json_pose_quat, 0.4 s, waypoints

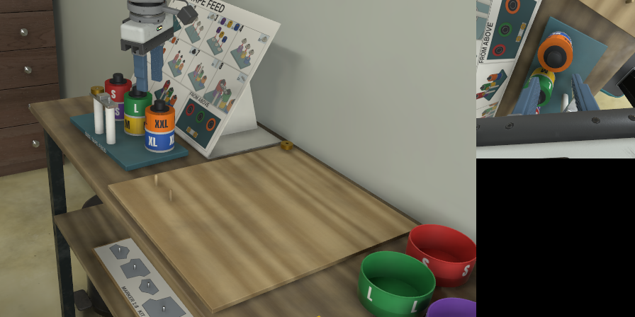R 461 -68 973, 7 7 -100, -82 -56 -10, 43. Camera 41 -984 1319, 51 73 -45, 84 -54 7
{"arm": {"position": [0.461, -0.068, 0.973], "rotation": [0.048, -0.883, 0.466, -0.012], "gripper": 0.043}}

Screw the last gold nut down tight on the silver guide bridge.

{"arm": {"position": [0.521, -0.151, 0.972], "rotation": [0.073, -0.965, 0.249, -0.042]}}
